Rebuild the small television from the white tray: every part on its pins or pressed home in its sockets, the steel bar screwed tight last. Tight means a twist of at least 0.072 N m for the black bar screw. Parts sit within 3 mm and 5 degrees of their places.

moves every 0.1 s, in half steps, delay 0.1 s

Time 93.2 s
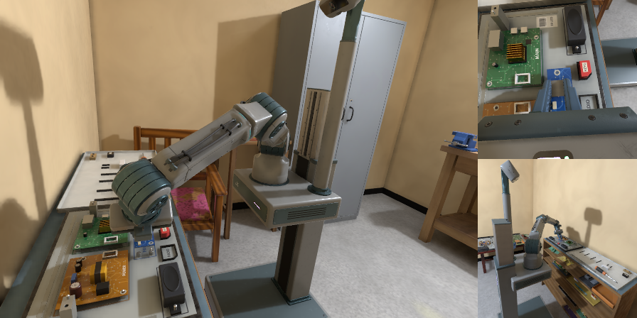C517 R451592385477576560593500536018e516524417

R498500500
R498502500
R498506500500502500500
R500508500
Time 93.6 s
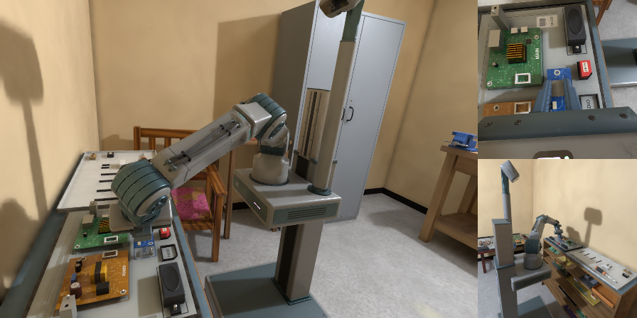C517 R451592385478576560594500535018e516524416

R500510502
R500510502
R500510500
R500510500
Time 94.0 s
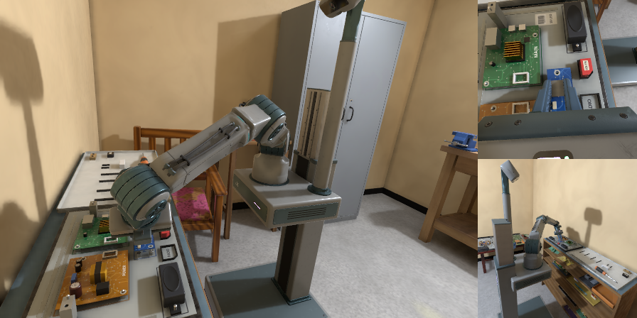C517 R451594385478576561594499535018e516525416

R500510502
R498510502
R498510500
hold
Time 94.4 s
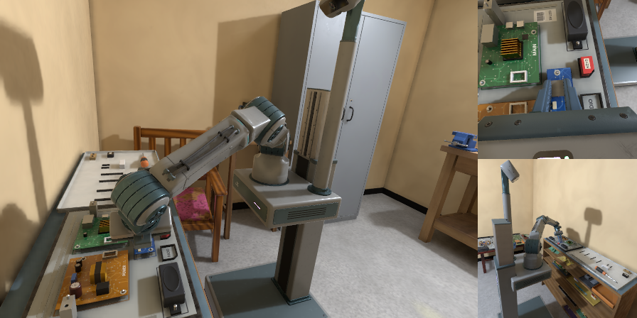C517 R451597385478576561594499535018e516526416

hold
R500502500498500500513
hold
hold
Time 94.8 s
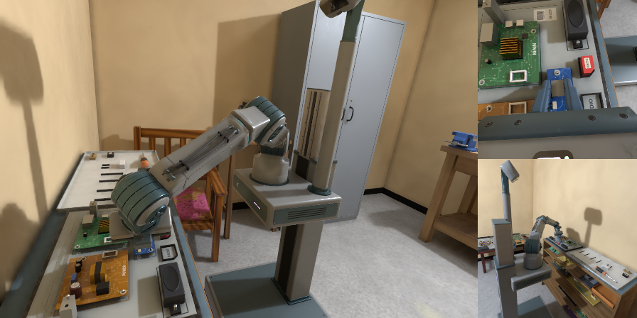C517 R451597385478577560594499535031e516526416

R500500500
R500490500e506502498
R498468500
R496454510500496500500
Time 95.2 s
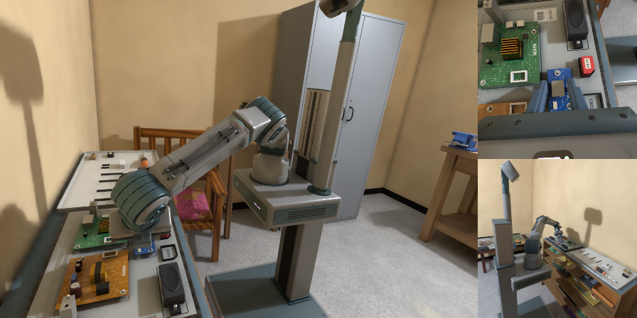C517 R451594385478577560594499535031e516525416

R487452528500490500500
R479466551500484500505
R472484569500480500500
R464496587500474500507
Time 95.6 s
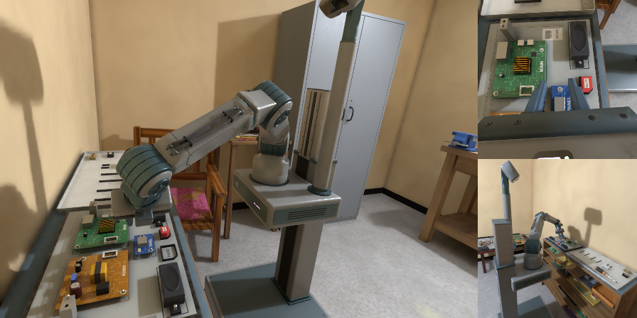C517 R446587394472577557590500544036e520513421

R455500603500466500500e527424539
R449500617500462502505
R447500623500462502500
R447500623500462500504
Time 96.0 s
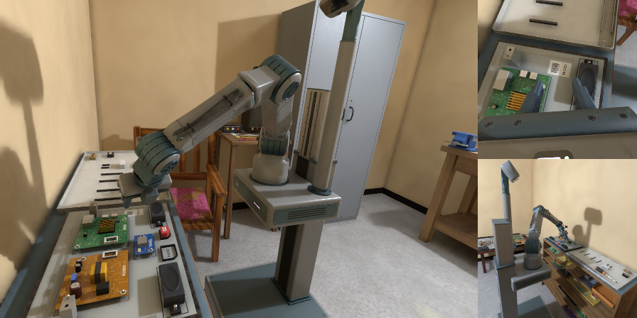C517 R436587418457577548575500566046e524497431

R447500623500460500500
R447500621500460500505e489452552
R447500621500462500500
R447500619500462500505
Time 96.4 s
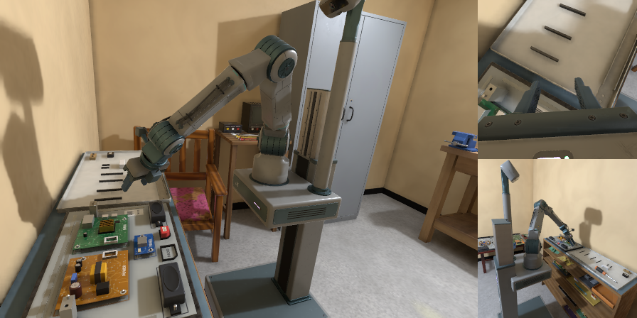C517 R424587444446577534553500585055e521486442

R449500621500460500500
R449500621500460502504
R449500619498462502500
R449500619498462500505
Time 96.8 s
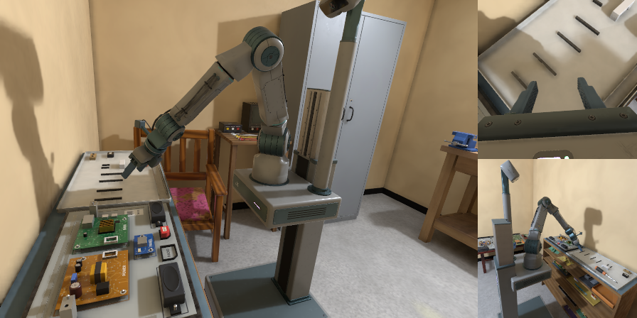C517 R413587469438576518527500596064e512480454

R449498619500460500500
R449498619500460502504
R449498617500462502500e427496602
R449498619500462500505e427506600
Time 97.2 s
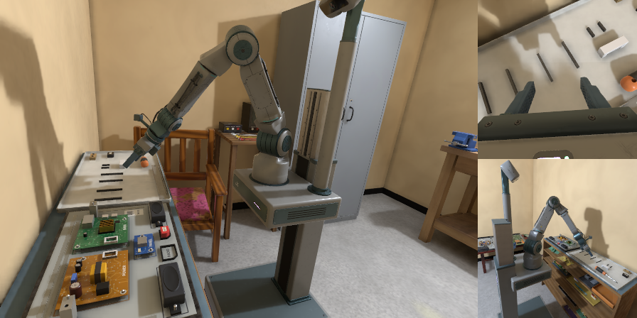C517 R402587495435576499498499600073e496478473

R451496621498462500500
R459500613498464500503
R465500597500468500500
R472502577500476500500
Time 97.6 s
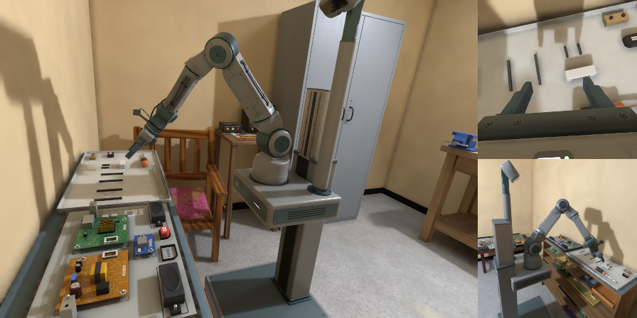C517 R393587518438577482472500596081e482483489

R479508551500484500500
R489512528500492502500
R494508510500496502500
hold
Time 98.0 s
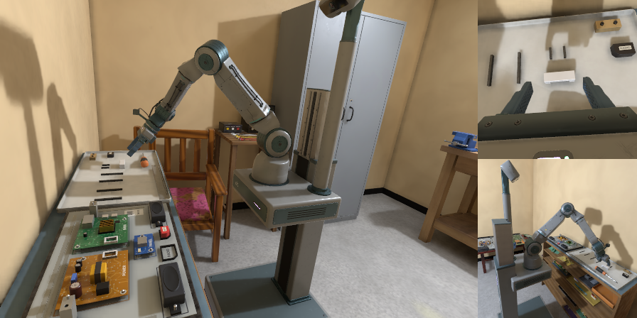C517 R390589526440576477465500594081e476487494

hold
R500500500
R492506498
R476518493
R466532489
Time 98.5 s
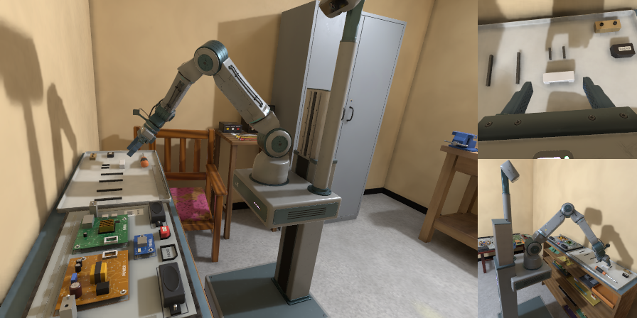C517 R389590525440576477464500593081e474489494

R464544487
R472548491
R484542496
R496530498500502500500
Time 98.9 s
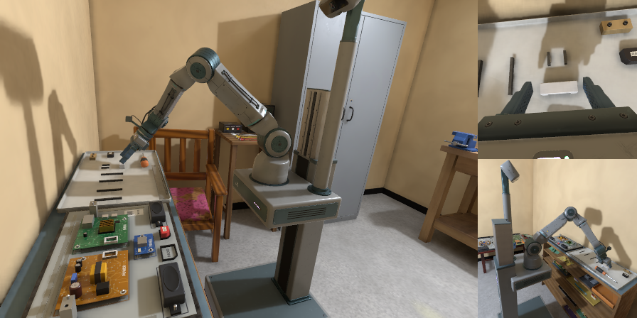C517 R382599523440576477464500593081e468496494

R500514500
hold
hold
hold
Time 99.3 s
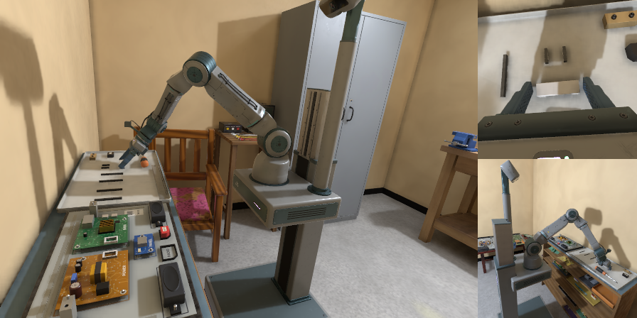C517 R382602523440576477465500594081e467497494

hold
R500500500500500500473
hold
hold
hold
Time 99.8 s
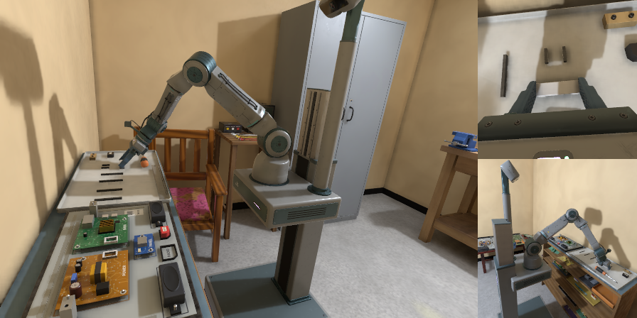C517 R382602523440576477465500594065e467497494

R500496500
R500480500
R502458498
R506438486e532466483
R509428472
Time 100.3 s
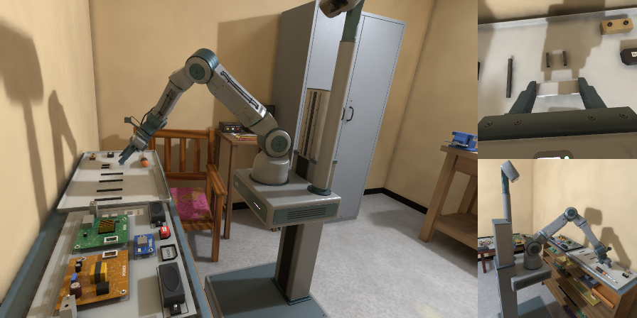C517 R382596523439576477465500594065e469495493

R519442445
R528464425
R534484405
R537496393
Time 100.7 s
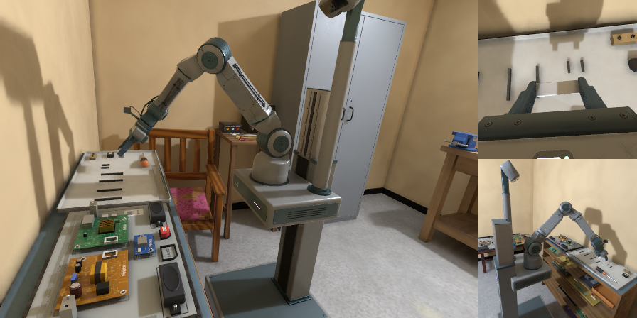C517 R388585507439576477465500594065e482484486

R539500385
R541500379
R543500379500498498500e551480457
R545502379
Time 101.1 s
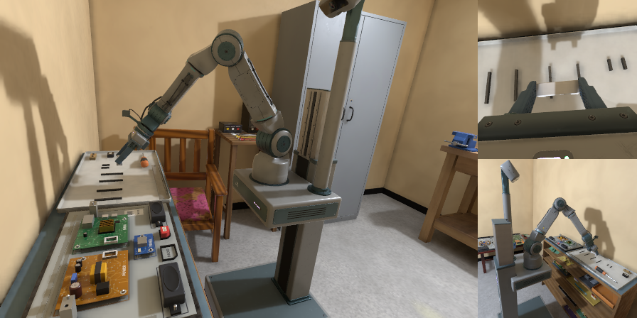C517 R396585482440576477465500594065e493479477

R543500379
R543500379
R543500379
R543502377
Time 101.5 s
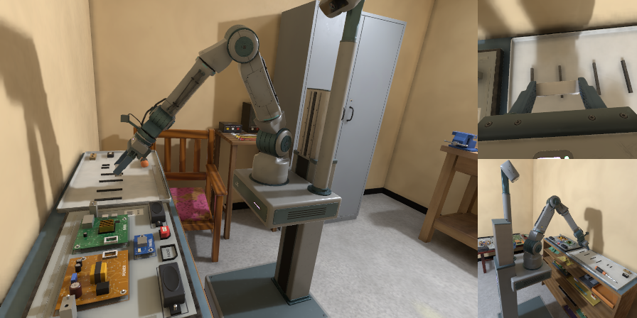C517 R405585459440577477465500593065e500477472

R543500377
R543498377
R543500379
R541500379
